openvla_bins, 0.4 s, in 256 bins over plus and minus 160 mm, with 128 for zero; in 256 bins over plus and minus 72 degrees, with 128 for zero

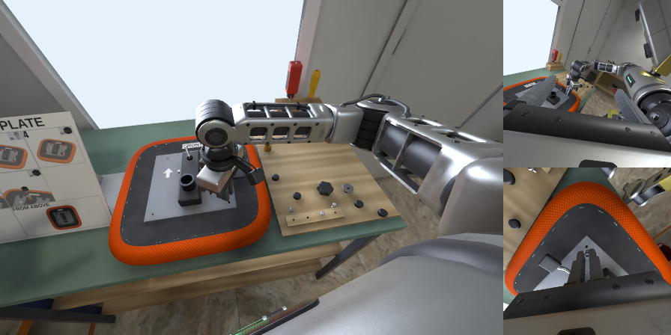R -61 63 477, -1 64 77, -39 70 -59, 9. L -346 30 101, 83 -37 40, 55 51 -66, 110. Base. Head -21 50. Camera 513, 0 -64 -77

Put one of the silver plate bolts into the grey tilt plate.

129 135 136 128 128 128 0 128 128 128 128 128 128 255 128 128 128 128 128
